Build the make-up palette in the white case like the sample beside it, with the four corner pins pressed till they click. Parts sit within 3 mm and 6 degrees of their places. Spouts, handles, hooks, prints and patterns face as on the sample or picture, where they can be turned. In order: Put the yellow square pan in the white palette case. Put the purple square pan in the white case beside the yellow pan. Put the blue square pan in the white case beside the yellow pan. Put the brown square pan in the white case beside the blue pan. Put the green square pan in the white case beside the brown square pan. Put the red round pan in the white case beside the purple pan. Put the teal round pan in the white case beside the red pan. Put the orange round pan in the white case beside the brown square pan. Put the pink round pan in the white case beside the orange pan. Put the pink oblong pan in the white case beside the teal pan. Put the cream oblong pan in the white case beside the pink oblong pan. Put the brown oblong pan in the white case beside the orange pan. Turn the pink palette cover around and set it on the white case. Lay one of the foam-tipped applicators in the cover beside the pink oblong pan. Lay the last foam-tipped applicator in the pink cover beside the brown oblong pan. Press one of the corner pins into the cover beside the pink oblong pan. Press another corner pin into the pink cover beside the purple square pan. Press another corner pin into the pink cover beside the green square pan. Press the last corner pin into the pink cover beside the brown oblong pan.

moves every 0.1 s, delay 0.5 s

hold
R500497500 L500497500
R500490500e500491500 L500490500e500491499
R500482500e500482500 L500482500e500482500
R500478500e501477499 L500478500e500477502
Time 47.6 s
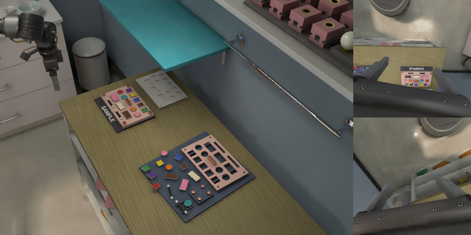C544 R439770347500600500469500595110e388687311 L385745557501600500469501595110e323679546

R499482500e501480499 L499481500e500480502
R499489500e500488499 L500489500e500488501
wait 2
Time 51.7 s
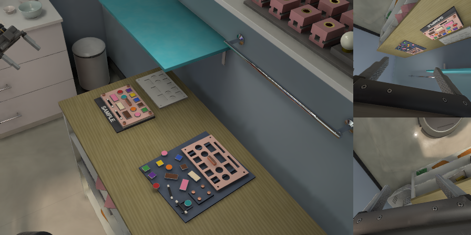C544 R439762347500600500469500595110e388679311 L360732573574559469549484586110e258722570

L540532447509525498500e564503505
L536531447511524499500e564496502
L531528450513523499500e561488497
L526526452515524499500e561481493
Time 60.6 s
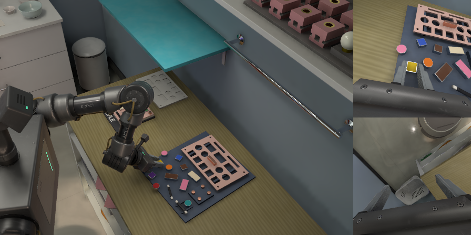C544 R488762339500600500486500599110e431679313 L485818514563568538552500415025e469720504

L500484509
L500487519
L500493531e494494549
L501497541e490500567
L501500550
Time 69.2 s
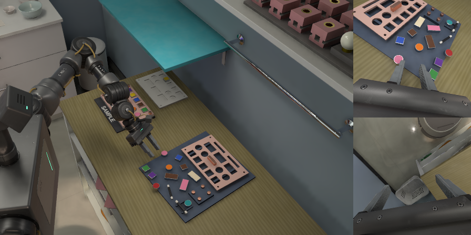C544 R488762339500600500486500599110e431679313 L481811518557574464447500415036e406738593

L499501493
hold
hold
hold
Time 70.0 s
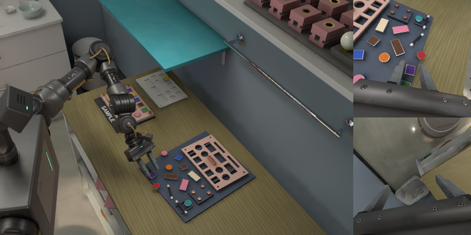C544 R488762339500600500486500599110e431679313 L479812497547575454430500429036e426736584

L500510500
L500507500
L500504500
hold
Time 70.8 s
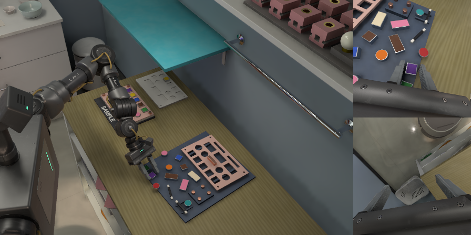C544 R488762339500600500486500599110e431679313 L479818497547575453429500430036e426741584

L500500500500500500494
hold
L500500500500500500494
hold
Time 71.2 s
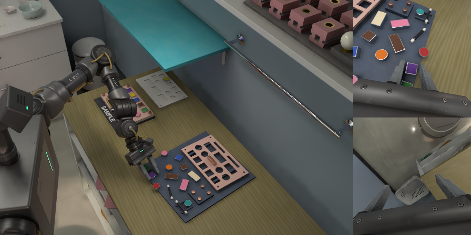C544 R488762339500600500486500599110e431679313 L479818497547575453429500430034e426741584

L500500500500500500494
L500498500
L500492500
L500485502
L500484508
L500487517e484488508
L501492529
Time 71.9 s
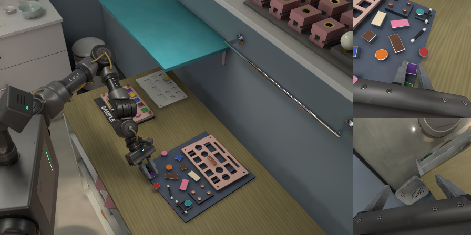C544 R488762339500600500486500599110e431679313 L479818497547575453429500430025e426741584

L501496539
L501497548
L502498552
L502498554
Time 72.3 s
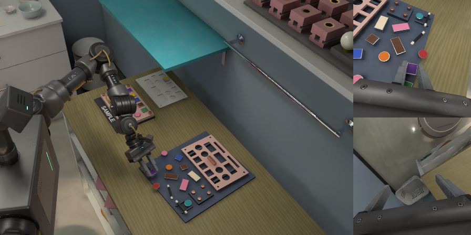C544 R488762339500600500486500599110e431679313 L479814498547575453429500430025e424738585

L502498554e467500508
L502498554
L502498555
L501498555
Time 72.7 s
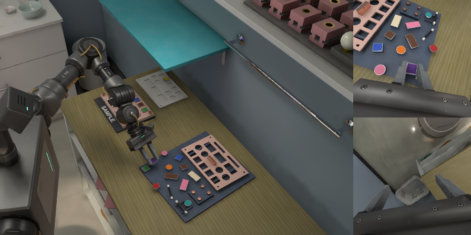C544 R488762339500600500486500599110e431679313 L480812512547575453429500430025e411737591

L502498554
L502498553
L502498553500499501500
L502498554500492501500
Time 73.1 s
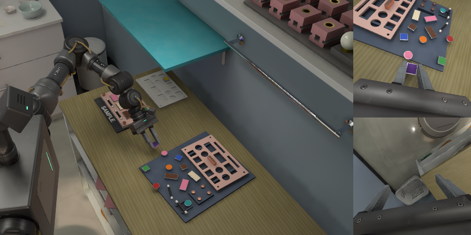C544 R488762339500600500486500599110e431679313 L481811534547575453429500430025e397737595

L502498555500485500500
L502498554501481500500
L501498555501479500500
L502500554501479500500
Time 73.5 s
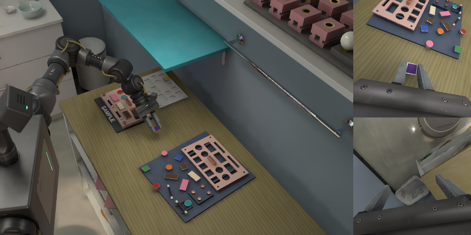C544 R488762339500600500486500599110e431679313 L482810555547575453429500430025e389739597

L502501555500479500500
L503502555500480500500
L502502555500480500500e499498499
L502502554501480500500e503497500
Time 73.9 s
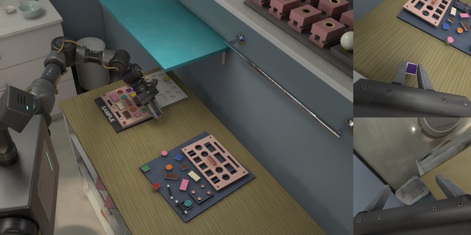C544 R488762339500600500486500599110e431679313 L483809577553575461441500419025e384740597

L502502554501480500500
L502503554501480500500
L502503554501479500500
L502502554501479500500
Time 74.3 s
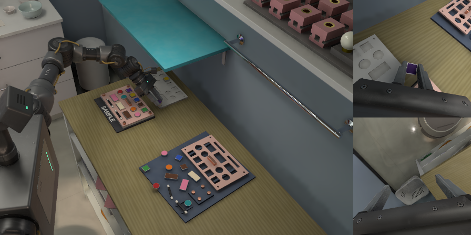C544 R488762339500600500486500599110e431679313 L484809599562575477466499406025e382741597

L502502554500479500500
L502502554500480500500
L502502554501480500500
L502502548501480500500
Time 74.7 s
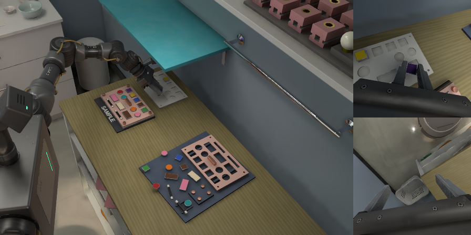C544 R488762339500600500486500599110e431679313 L485810620566575495492500400025e384740597

L502502541501480500500
L502503530501482500500
L502504520501486500500
L501504510500492500500
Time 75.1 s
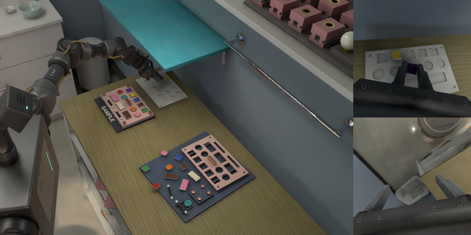C544 R488762339500600500486500599110e431679313 L485811642564575513520499402025e392741596

L500502503500497500500
hold
hold
hold
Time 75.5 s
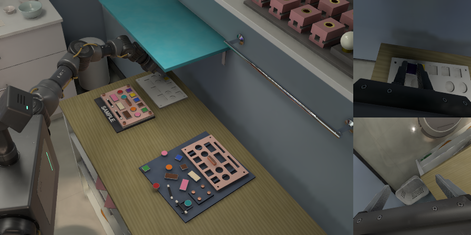C544 R488762339500600500486500599110e431679313 L486812659559575530545500411025e402743594

L500502500
L499506500
L499508500
L499509499501501500500
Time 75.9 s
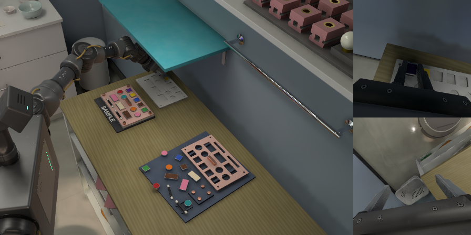C544 R488762339500600500486500599110e431679313 L486813662556575534552500414025e405744593

L500508499
L500507500
hold
hold
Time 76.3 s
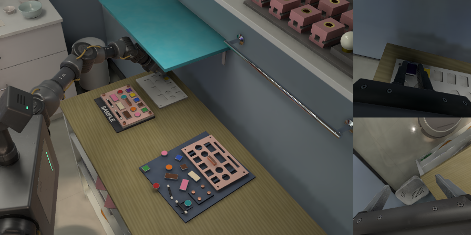C544 R488762339500600500486500599110e431679313 L486814662557575534551500414025e405744593

hold
hold
hold
L500500500500500500510
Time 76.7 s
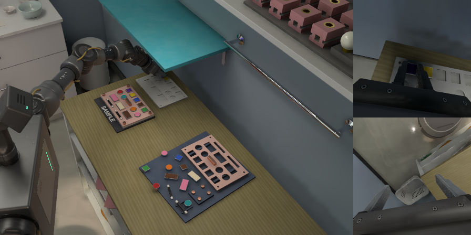C544 R488762339500600500486500599110e431679313 L486818661557575534551501414025e405746593

L500500500500500500507
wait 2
L500496499
L500490499499500500500
L501486495499499500500
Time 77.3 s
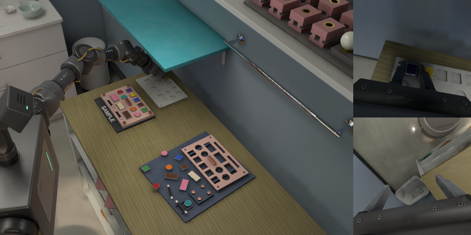C544 R488762339500600500486500599110e431679313 L486818662557575534551501414035e405747593

L502488487500497500500e488486503
L504490475501496499504
L505493464500496499500
L506494454500495499500
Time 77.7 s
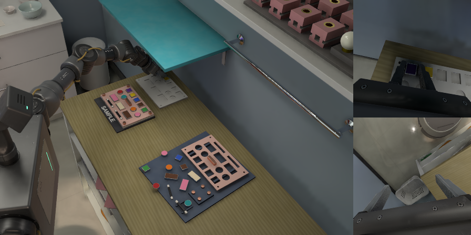C544 R488762339500600500486500599110e431679313 L486818661557575534551501414032e405746593

L508495448500495499500
L508495444501495499500
L509495443501495500500
L509496442500495500500
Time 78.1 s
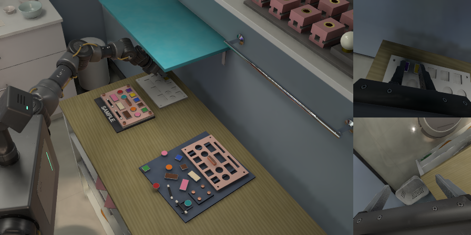C544 R488762339500600500486500599110e431679313 L487813655556574536554500416032e401742595

L509498443500495499500e515494498
L509500443500495499500
L509500443501495499500
L509500443501495500500
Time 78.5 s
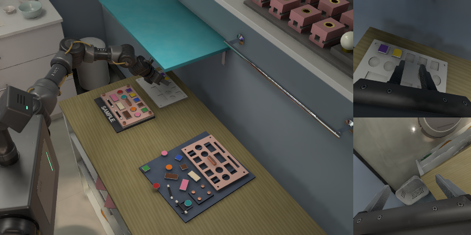C544 R488762339500600500486500599110e431679313 L490810634554573541560500420036e393740596

L509500443501494500500
L509500443500494500500e552492481
L509500443500494500500e557491475
L509501443500495500500e561485467
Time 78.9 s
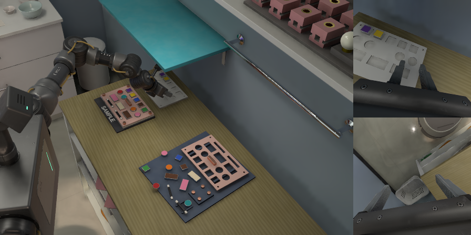C544 R488762339500600500486500599110e431679313 L493809611552572545566500425036e398738595

L509501443501495500500e567477455
L509500443501494500500e568470444
L509499442501493499500e566468434
L508500443501493500500e559469427
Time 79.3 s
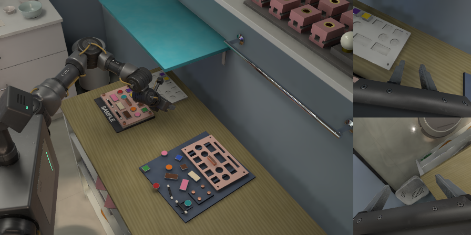C544 R488762339500600500486500599110e431679313 L496809588549571550571500430036e414736590

L508501443501494500500e552471419
L508502443501494500500e544475414
L508503443501494499500e535484416
L508503446501494499500e525490423
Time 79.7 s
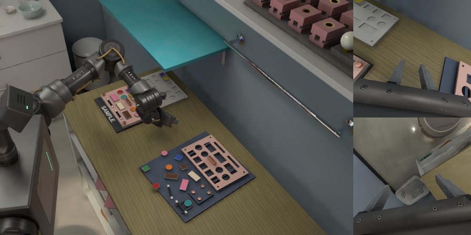C544 R488762339500600500486500599110e431679313 L500810566546570554576500435036e438728574

L507504452500494500500e517498436
L506502463500495500500e510499451
L504502474500496500500e506499462
L502501485501497500500e503498473
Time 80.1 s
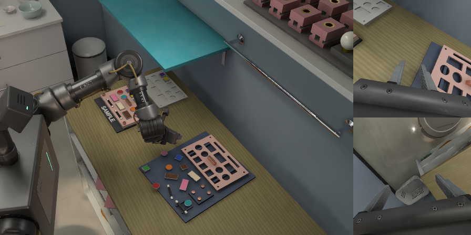C544 R488762339500600500486500599110e431679313 L503810543542569558581500441036e459717543

L501501492e501499486
Le500500496
hold
hold
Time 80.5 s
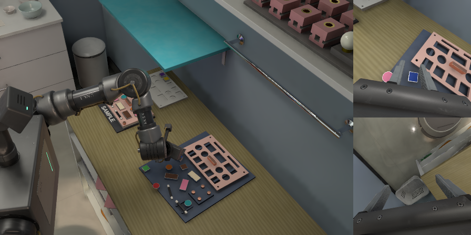C544 R488762339500600500486500599110e431679313 L505811525538568562585500447036e467715516

hold
hold
L500504500
L500509499
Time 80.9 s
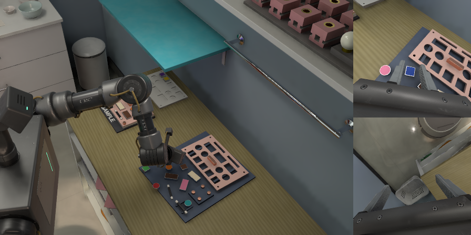C544 R488762339500600500486500599110e431679313 L505812522537568563586501449036e468714509

L499513499
L499513500
L500510500
L500507500
L500504500
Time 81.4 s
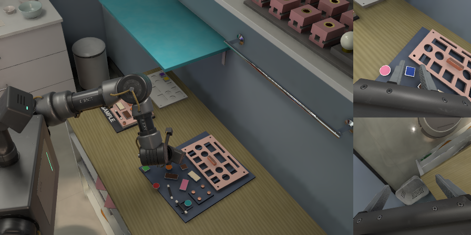C544 R488762339500600500486500599110e431679313 L505812522537568563586500449036e468715509

hold
hold
L500500500500501500494
hold
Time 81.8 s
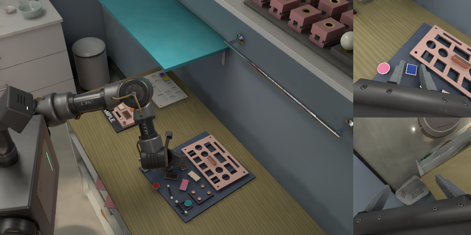C544 R488762339500600500486500599110e431679313 L505817522537568563586501449036e469719508

hold
hold
L500499500500499500494
hold
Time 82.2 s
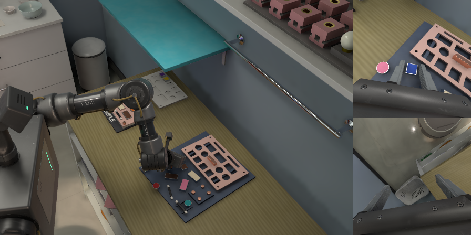C544 R488762339500600500486500599110e431679313 L505818522537568563586500449036e469720508

L500500500500500500494
hold
L499499500500500500494
L500490500
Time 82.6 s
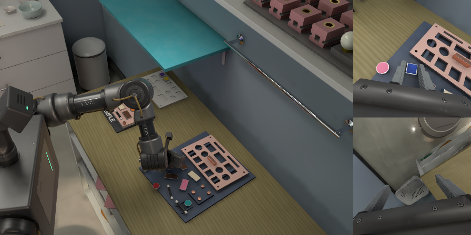C544 R488762339500600500486500599110e431679313 L505818522538568563586501448025e469720508

L500482501
L499481509499502500500
L497487519499504500500
L497493534500505500500e492487531
L496498544500506500500
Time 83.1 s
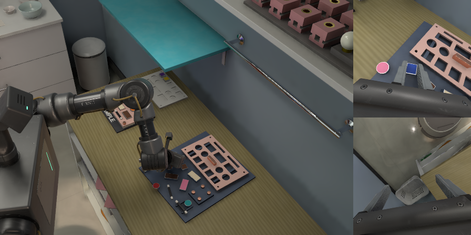C544 R488762339500600500486500599110e431679313 L505818522537568563586501449025e469720508

L496500552500506500500
L495500557500506500500e479502568
L495500559500506500500e470510581
L494501560500506500500e460518588
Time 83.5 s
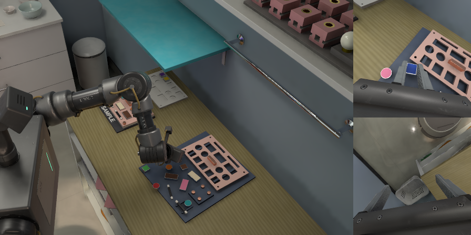C544 R488762338500600500486500599110e431679313 L505811525539568562584500446025e467714513

L494501560500507499500e449524588
L494500560500507499500e440529583
L495499560500507499500e432532575
L495500561500506500500e428535564
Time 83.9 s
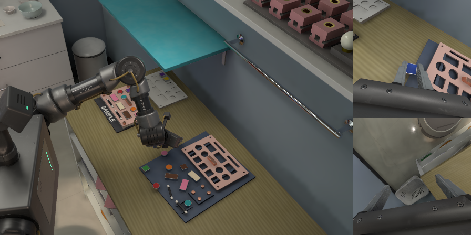C544 R488762339500600500486500599110e431679313 L504811545544568559580500440025e462711533

L495500561500507500500e429534552
L495500561500507500500e433532540
L495499560500507499500
L495499559500507499500
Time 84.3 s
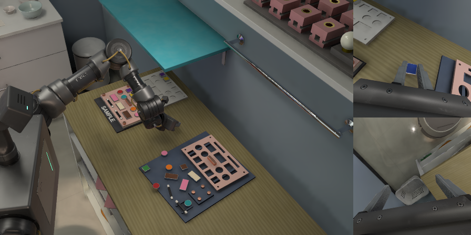C544 R488762339500600500486500599110e431679313 L502811568549568554574500433025e443720567

L495499559500507499500
L496500558500507500500
L496501558500507500500
L497501557500507500500
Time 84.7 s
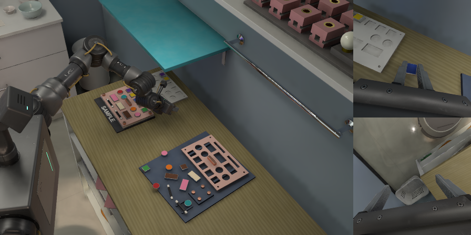C544 R488762339500600500486500599110e431679313 L500811593553569550569500427025e417733588

L497501552500507499500
L498501544500507499500
L499504532499506500500
L500505521500505500500
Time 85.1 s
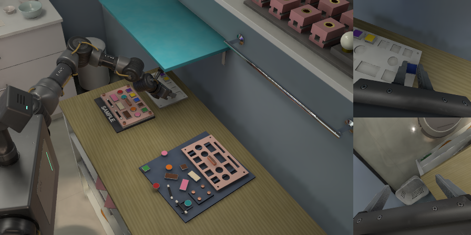C544 R488762339500600500486500599110e431679313 L498811617557568546562501422025e401738595

L500503510
L500501503
hold
hold
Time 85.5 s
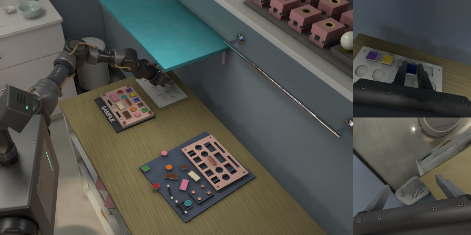C544 R488762339500600500486500599110e431679313 L497812638561568540555500416025e397740595

hold
hold
L500503500
L501506500499500500500
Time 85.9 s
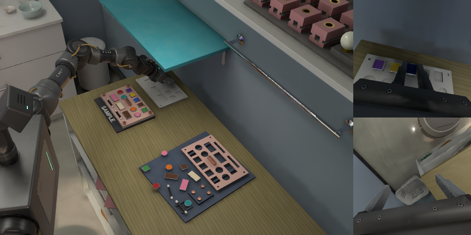C544 R488762339500600500486500599110e431679313 L497813644563568538551500414025e399742595

L501508500
L501509500
L500508500
L499507500
L499504500
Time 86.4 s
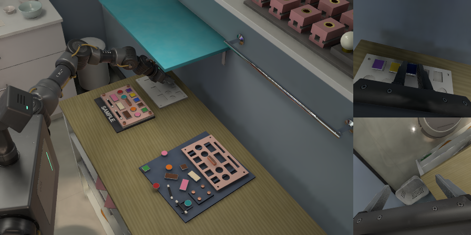C544 R488762339500600500486500599110e431679313 L497813644563568538551500414025e399742595

hold
hold
L500500500500500500510
L500500500500500500507
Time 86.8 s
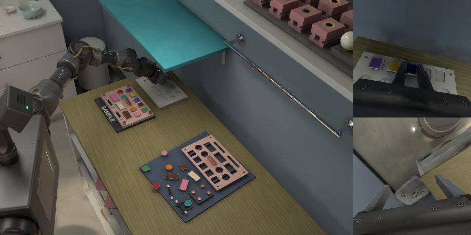C544 R488762339500600500486500599110e431679313 L497817644563568537551500414025e401743595

hold
hold
L500496500
L500490500
L501486495
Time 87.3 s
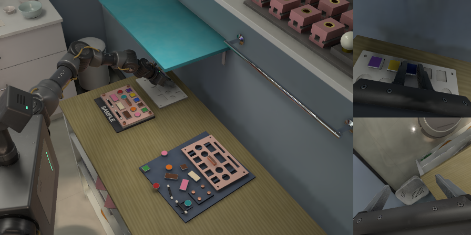C544 R488762339500600500486500599110e431679313 L497818644563568537551500414025e401744595

L502487485
L503491473500501501504
L504493462
L506494452500502500500
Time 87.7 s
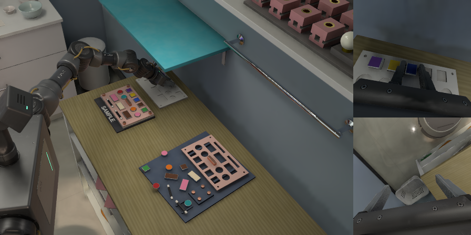C544 R488762339500600500486500599110e431679313 L497818644563568537551500414032e401743595

L507494445
L507495441500502500500
L507495439e509494499
L507497439500502500500e513493497
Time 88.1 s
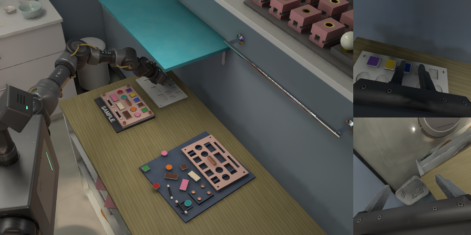C544 R488762339500600500486500599110e431679313 L497813639563568537551500414033e398741595

L508498439
L507500441
L507500440500502500500
L507500441
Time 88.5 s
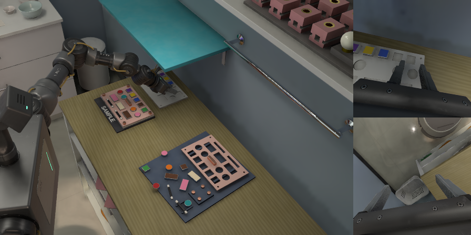C544 R488762339500600500486500599110e431679313 L500810618564568536549500413036e396740596

L508500439e542492484
L508500439500501500500e547489479
L508500440500502501500
L507500440
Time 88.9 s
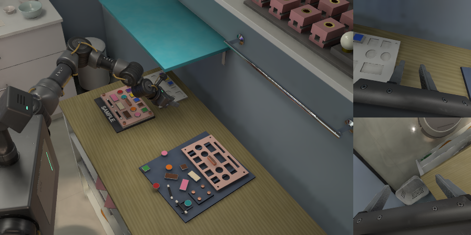C544 R488762339500600500486500599110e431679313 L502810594564568535548500412036e403738594

L507500440500501500500
L507500439500501500500
L508501439500501500500e555490449
L508502439500501500500e554479439
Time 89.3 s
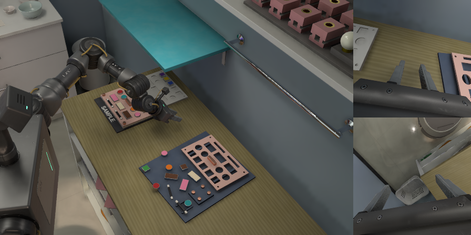C544 R488762339500600500486500599110e431679313 L504810573565568534546500411036e418735588

L507503440500501500500e551473430
L506502445500501500500e542476430
L505502451e532482436
L504503461500501500500e521490452
